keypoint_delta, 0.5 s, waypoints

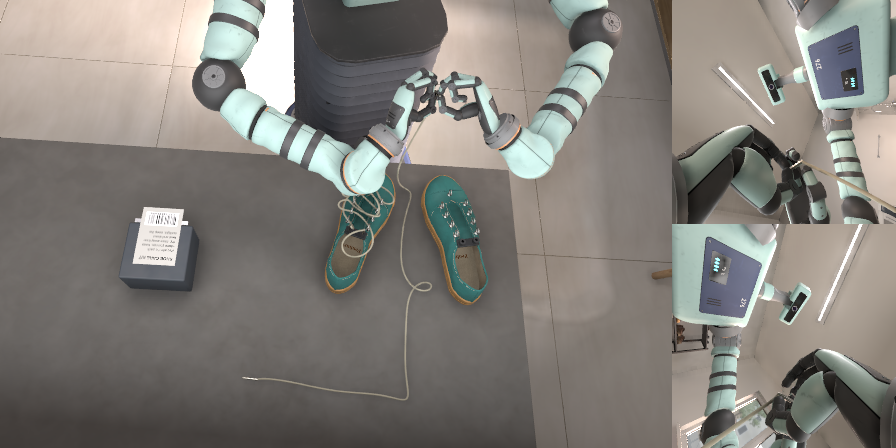R 224 749 572, 88 11 46, -13 -87 47, 7, tips 14 26 90, 15 54 92, 5 37 62. L 216 738 556, -98 14 15, 3 83 -55, 0, tips 15 -31 90, 16 -43 92, 6 -37 53. Base. Camera 1014, 6 92 39, 100 -6 0

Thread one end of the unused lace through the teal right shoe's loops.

R475495487499507497499499501t500500500i500499500m500500499 L500501501500503496500495501t501493497i502507496m500500500 B500500500
